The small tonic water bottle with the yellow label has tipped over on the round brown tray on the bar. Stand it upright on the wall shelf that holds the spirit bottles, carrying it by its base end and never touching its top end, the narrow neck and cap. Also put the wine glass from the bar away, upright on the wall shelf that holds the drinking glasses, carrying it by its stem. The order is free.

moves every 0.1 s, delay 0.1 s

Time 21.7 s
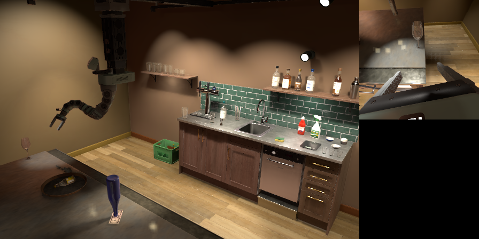C518 R174746928459572444414489549110e257708962

hold
B500497494
B500491481
B500482463
B501475448
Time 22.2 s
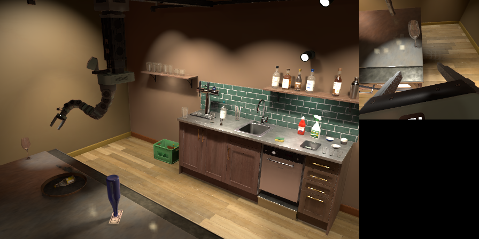C518 R172746936457572445416489553110e257708965

B502471439
B502470438
B502473445
B501479457
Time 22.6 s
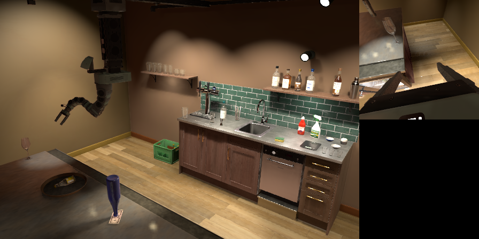C518 R167746975448572454426489567110e255708987

B501488474
hold
hold
hold
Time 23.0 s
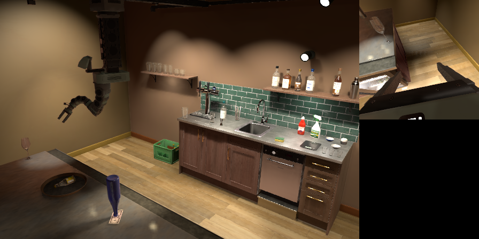C518 R166746990445572457431489572110e255708999

hold
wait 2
R499500499
R498501497499501500500
R495501494497503499500
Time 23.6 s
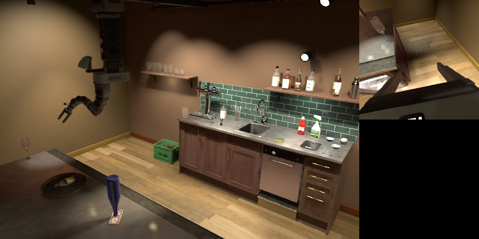C518 R166746989445572457431489571110e255708999

R492502490495505499500
R488502485493507499500
R486504481492509499500
R483503477490510498500
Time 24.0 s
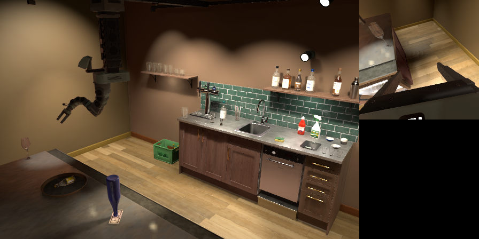C518 R163747985443569456436495576110e254710997

R481504474488512498500
R480504470485514497500
R481506467483515496500
R480504464481515496500
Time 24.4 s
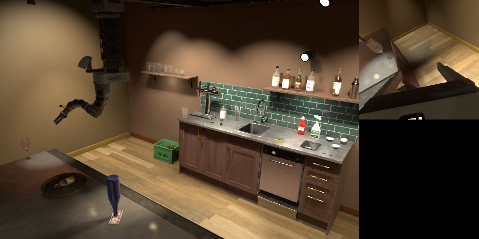C518 R155749974438564455450511586110e252714991

R480504461479516495500
R481504459477517494500
R483505457475518494500
R485505456473518493500e504516480
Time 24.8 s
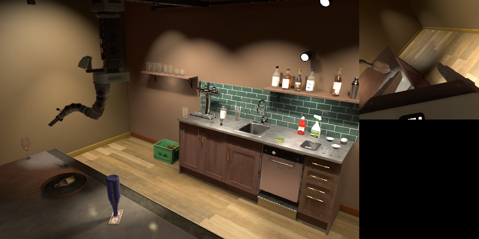C518 R146751959431555452472541587110e251720983

R487504455471518492500e504514478
R489504456469518491500
R492504457467518490500
R495504459466518489500
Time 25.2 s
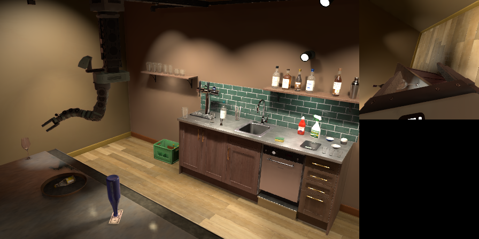C518 R141753940425543450500575566110e251727974

R498506461466517488500
R500506464465516488500
R502508468464516487500
R504508472464516487500
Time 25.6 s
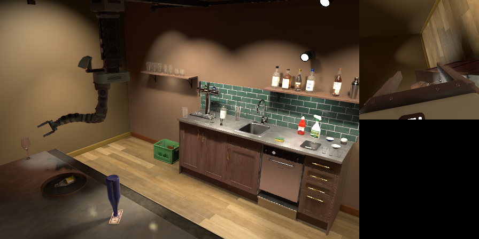C518 R139755924419532451526595519110e254733966

R506508475465515487500
R508509479466514488500
R508509482467513489500
R509510485467512489500
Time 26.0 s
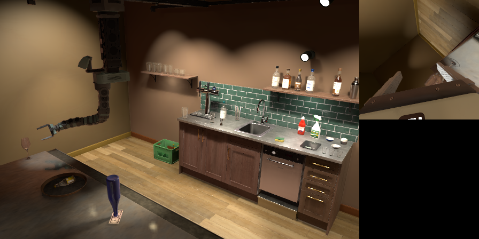C518 R141758913414523455541584464110e258737961

R508508488468511489500
R510509491471510490500
R510509494473510491500e508505496
R509508496475509492500e506504497
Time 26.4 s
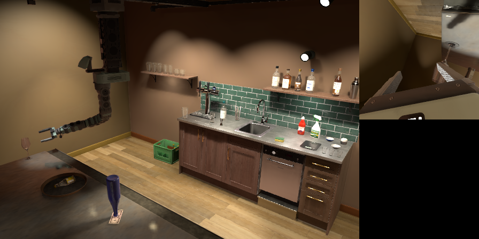C518 R145762908410517461542551425110e262741958

R509507497476508493500e506502499
R508507499479508493500e505501499
R507505500481507495500e505502499
R506505500484505496500e504503499
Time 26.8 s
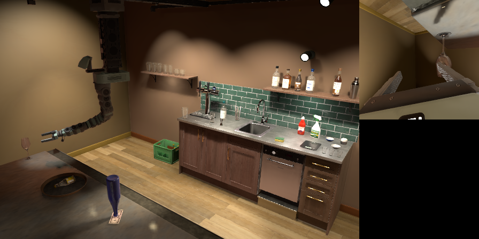C518 R149766907407514467535517408110e265742957

R506505502487505497500e503502500
R504504501489504497500e502501500
R503503501492503498500e502501499
R501501501495502499500
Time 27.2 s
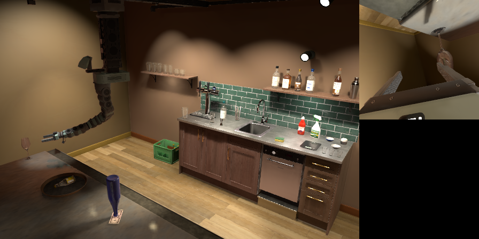C518 R151768907405513471529496404110e266743957

hold
R500500500499500500500
hold
hold
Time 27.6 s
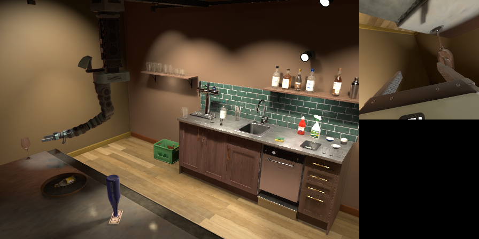C518 R151768908405512472527491404110e267743957

R499503492501500498460
R498507483503500496460
R497512470505500494460
R496516460506500491460e478490474
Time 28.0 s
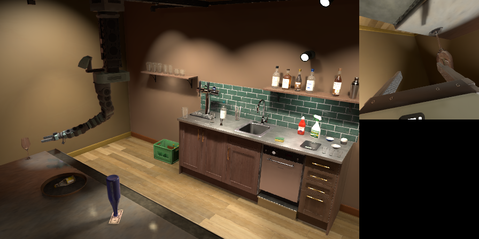C518 R151769904405515472527492404108e265742955

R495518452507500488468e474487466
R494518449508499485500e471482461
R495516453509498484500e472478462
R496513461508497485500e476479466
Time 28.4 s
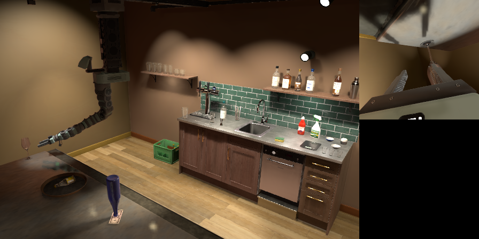C518 R148776886409532473527497404072e254737942

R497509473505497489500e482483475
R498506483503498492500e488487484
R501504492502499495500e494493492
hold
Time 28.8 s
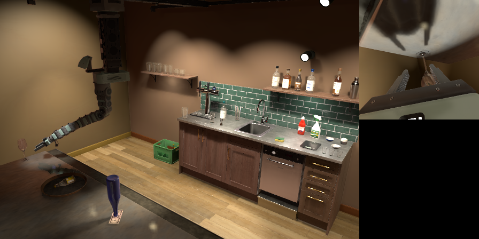C518 R147780873417549473531500405067e246730931

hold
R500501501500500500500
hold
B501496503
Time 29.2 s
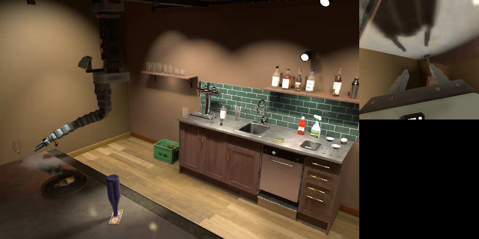C518 R147780873418550473531500405067e246730930

B503485512
B507470524
B510457534
B512449541
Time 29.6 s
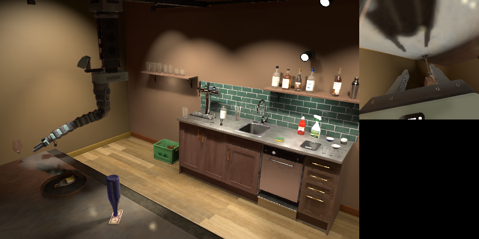C518 R144780869419550469536500407067e242730932

B512448542
B511452538
B509462530
B505477519
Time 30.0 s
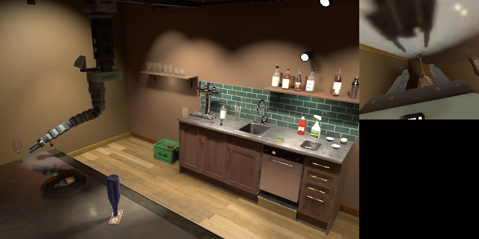C518 R137780863423550460547500412067e227730936

R501500499
hold
hold
hold
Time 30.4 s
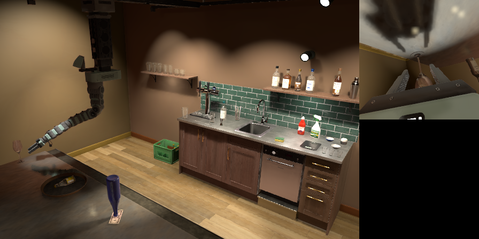C518 R137780861424550458549500413067e223730936

hold
hold
R493503497
R486507493e500512484
R477510487e500518472
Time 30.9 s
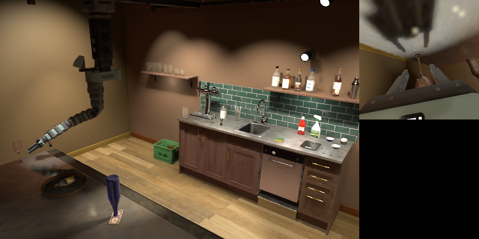C518 R136781861424550458549500413067e223730935

R472512482500500500471e498518461
R470515483
R474514484
R477515487
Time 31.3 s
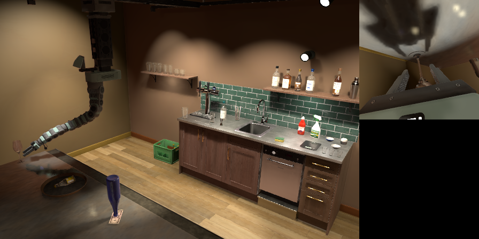C518 R125786854425550458549500413067e222737921

R478514488
R480511488
R483509490
R487506492
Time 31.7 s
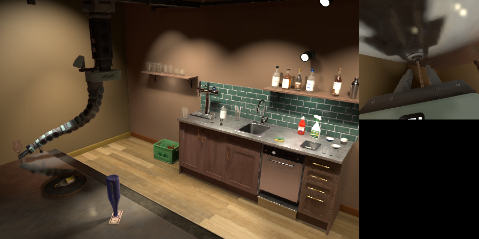C518 R116792850424550458548500413038e218738906

R492503496
R497501499
hold
hold
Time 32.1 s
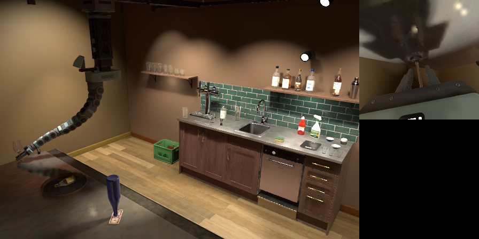C518 R112794847424550458548500412038e214737902

R500499500499500500463
hold
R500500500
hold
hold
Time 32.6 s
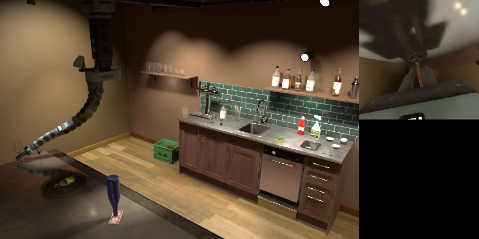C518 R112794847424550458548500413025e214737902

hold
hold
hold
hold
hold
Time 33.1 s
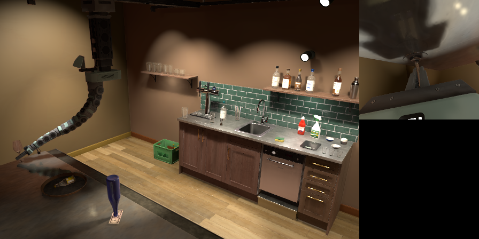C518 R112794847424550458548500412007e214737902

R500492500
R500482501
R499469502
R498459504500501500500
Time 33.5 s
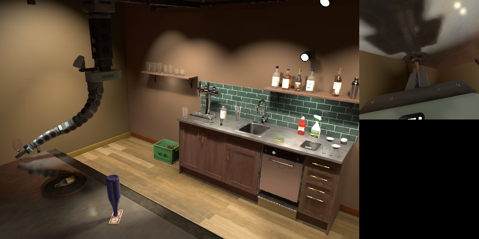C518 R112789848424550458548499412007e215736903

R497450507
R496447512501502500500
R494446517500503500500
R494448521500503500500
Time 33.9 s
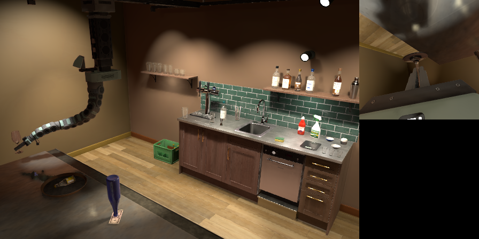C518 R111768852423550460546500411007e214728911

R492450525500503500500
R492451527500504500500
R491451529500504500500
R491451529500504500500
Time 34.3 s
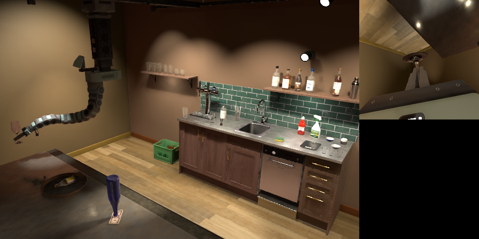C518 R109747861421550464541500409007e210718921

R491451528500504500500
R490451529500505500500
R491451529500504500500
R491451529500504500500
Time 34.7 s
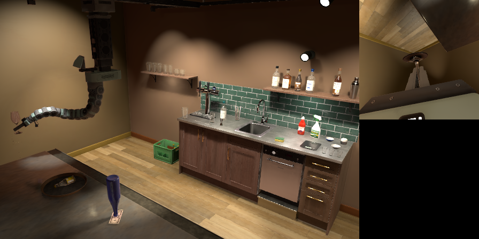C518 R106727873419550469536500407007e207707929

R490450529500504500500
R491450528500504500500
R491449529500504500500
R490450529500505500500e478488503
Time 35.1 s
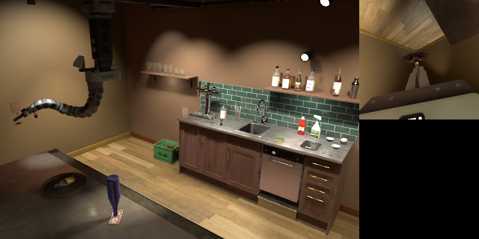C518 R103706884417550473531500405007e203695935

R490450529500505500500
R490441530499504501500
R490444531500504500500
R492451529500505500500
